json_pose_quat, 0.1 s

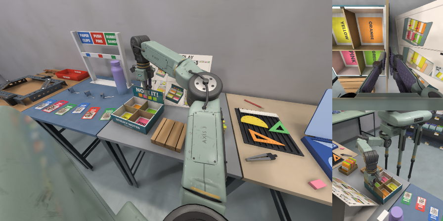R 620 470 105, 0 -1 -100, 98 19 0, 9. Base. Camera 226 50 442, 62 45 -64, 58 -81 0
{"arm": {"position": [0.620, 0.470, 0.105], "rotation": [0.002, 0.637, 0.771, -0.003], "gripper": 0.009}, "base": [0.000, 0.000, 0.000]}

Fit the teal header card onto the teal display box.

{"arm": {"position": [0.619, 0.470, 0.107], "rotation": [0.001, 0.637, 0.771, 0.000], "gripper": 0.018}}
